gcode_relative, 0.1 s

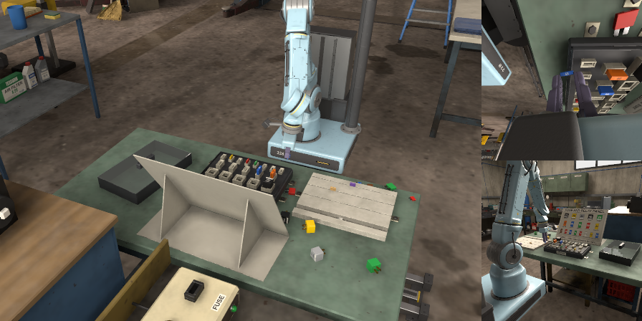R 407 54 89, 0 -8 -100, 98 21 -1, 18. Base. Camera 1688 454 941, -76 -34 -56, -41 91 -1

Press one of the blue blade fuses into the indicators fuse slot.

G91 G1 X5.7 Y-11.2 Z-0.1 A3.6 B0.8 C-1.4 S0.0
